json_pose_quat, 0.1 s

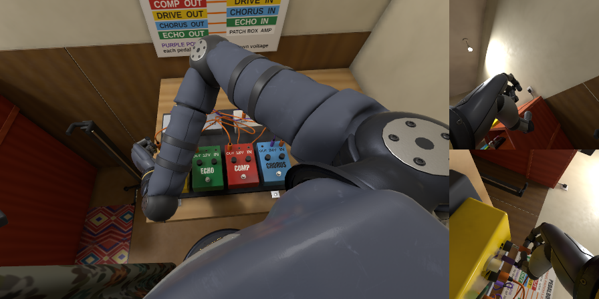R 463 -58 94, 60 -72 -35, 77 64 0, 2, tips 17 34 106, 18 57 108, 7 45 63, -10 44 55, -22 42 51. L 522 286 296, 86 0 -51, -51 0 -86, 33, tips 16 -14 110, 15 -80 110, 6 -43 74, -10 -40 66, -21 -39 60. Base. Head -35 60. Camera 104 -38 598, 40 -28 -87, -58 -82 0
{"right": {"position": [0.463, -0.058, 0.094], "rotation": [0.516, 0.347, 0.744, -0.244], "gripper": 0.002, "thumb": [0.017, 0.034, 0.106], "index": [0.018, 0.057, 0.108], "middle": [0.007, 0.045, 0.063], "ring": [-0.010, 0.044, 0.055], "little": [-0.022, 0.042, 0.051]}, "left": {"position": [0.522, 0.286, 0.296], "rotation": [0.351, -0.614, 0.614, -0.352], "gripper": 0.033, "thumb": [0.016, -0.014, 0.110], "index": [0.015, -0.080, 0.110], "middle": [0.006, -0.043, 0.074], "ring": [-0.010, -0.040, 0.066], "little": [-0.021, -0.039, 0.060]}, "base": [0.000, 0.000, 0.000], "head": [-0.615, 1.055]}

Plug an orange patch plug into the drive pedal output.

{"right": {"position": [0.460, -0.057, 0.093], "gripper": 0.000, "thumb": [0.018, 0.044, 0.101], "index": [0.020, 0.047, 0.102]}, "left": {"index": [0.015, -0.081, 0.110], "ring": [-0.010, -0.040, 0.065]}}
